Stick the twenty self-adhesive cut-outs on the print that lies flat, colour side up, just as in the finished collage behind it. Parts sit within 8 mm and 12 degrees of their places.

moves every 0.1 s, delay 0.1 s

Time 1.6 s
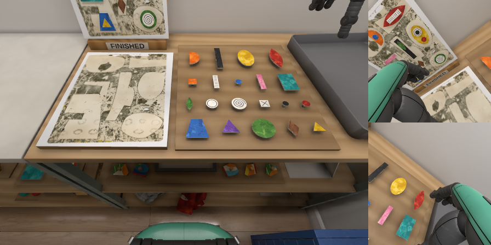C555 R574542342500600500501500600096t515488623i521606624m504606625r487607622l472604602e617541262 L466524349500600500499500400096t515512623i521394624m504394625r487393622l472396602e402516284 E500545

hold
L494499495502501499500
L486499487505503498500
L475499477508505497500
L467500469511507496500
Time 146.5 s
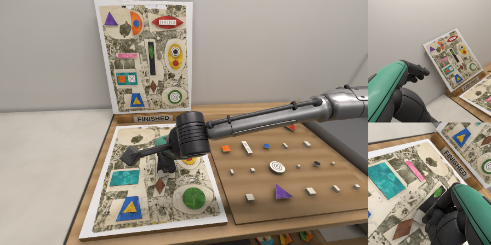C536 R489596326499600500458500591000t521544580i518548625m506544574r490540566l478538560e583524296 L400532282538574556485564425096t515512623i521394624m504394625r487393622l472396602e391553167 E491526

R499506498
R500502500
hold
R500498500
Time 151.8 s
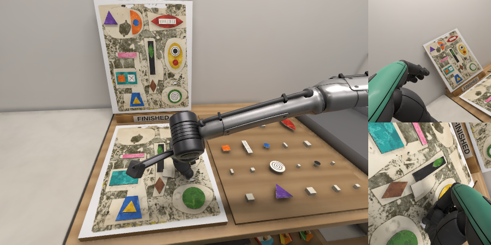C536 R505599323533594495462518591000t521544580i518546624m506544574r490540566l478538560e579519296 L400531282538574556485564425096t515512623i521394624m504394625r487393622l472396602e390553167 E491526

R504493499501500506500
R504489500502500511500
R504484500502500515500
R504481499502500518500
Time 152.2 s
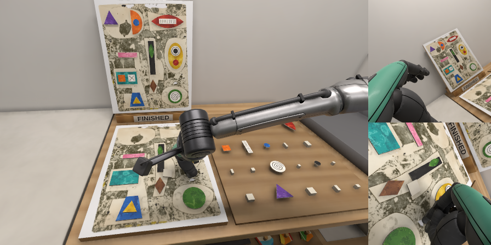C536 R506597323528596495461515591000t521544580i518547624m506544574r490540566l478538560e585520294 L400531282538574556485564425096t515512623i521394624m504394625r487393622l472396602e391553167 E491526

R503481499502500517500
R503484499502500514500e525504483
R501491500501500509500
R500496500
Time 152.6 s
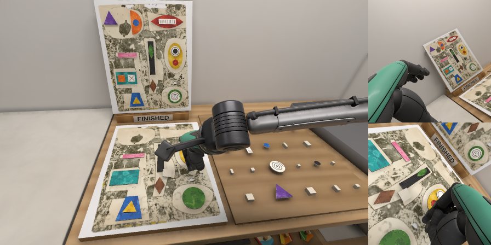C536 R506589323502600499459502591000t521544580i518548625m506544574r490540566l478538560e598522286 L400531282538574556485564425096t515512623i521394624m504394625r487393622l472396602e390553167 E491526

hold
hold
R492501502
R483501504
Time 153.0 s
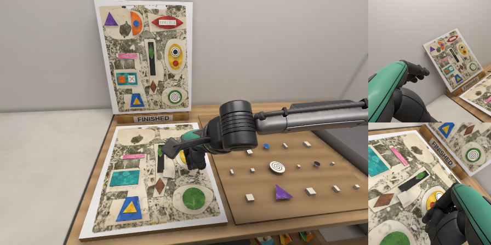C536 R506589323499600499459500591000t521544580i518548625m506544574r490540566l478538560e600523285 L400532282538574556485564425096t515512623i521394624m504394625r487393622l472396602e390553167 E491526

R473503505
R468506506
R469512506e468500518
R475516506e472501514
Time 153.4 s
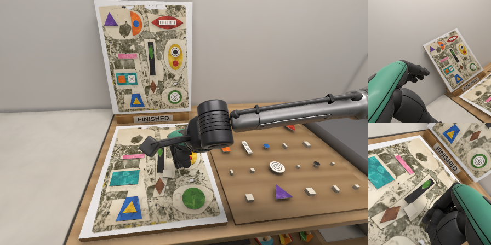C536 R496590325499600499459500591000t521544580i518548625m506544574r490540566l478538560e590523292 L400532282538574556485564425096t515512623i521394624m504394625r487393622l472396602e390553167 E491526

R486517503e483505509
R494515501
R499512500
R500505500
